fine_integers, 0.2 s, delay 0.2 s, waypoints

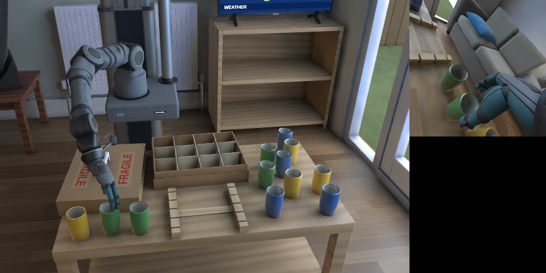R 676 -50 568, 0 0 -100, 91 42 0, 65, tips 13 0 105, 18 78 106, 4 78 105. Base. Camera 1556 101 1256, -86 12 -49, 14 99 0
67588,-4990,56781,-16896,-26426,-2,6546,1285,2,10475,1787,7819,10576,363,7796,10538,0,0,0

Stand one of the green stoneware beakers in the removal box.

68349,-5495,56326,-17215,-26280,25,6511,1293,13,10478,1779,7768,10570,367,7817,10539,15,9,0
